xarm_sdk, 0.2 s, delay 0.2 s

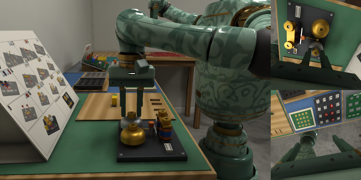R 332 -245 302, 0 0 -100, 0 -100 0, 110. L 466 365 59, 0 0 -100, 100 -1 0, 29. Base. Camera 488 893 266, -6 -96 -27, -100 6 1
right.set_servo_cartesian([331.7, -244.9, 302.1, -180.0, 0.1, 0.0])
right.set_gripper_position(850)
left.set_servo_cartesian([466.0, 365.0, 59.3, -180.0, -0.2, 89.2])
left.set_gripper_position(223)
base.move(0.0, 0.0, 0.0)

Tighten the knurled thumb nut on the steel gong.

right.set_servo_cartesian([331.7, -244.9, 302.1, -180.0, 0.0, 0.0])
left.set_servo_cartesian([465.8, 365.3, 59.7, -180.0, -0.2, 140.5])
base.move(0.2, 0.0, 0.0)
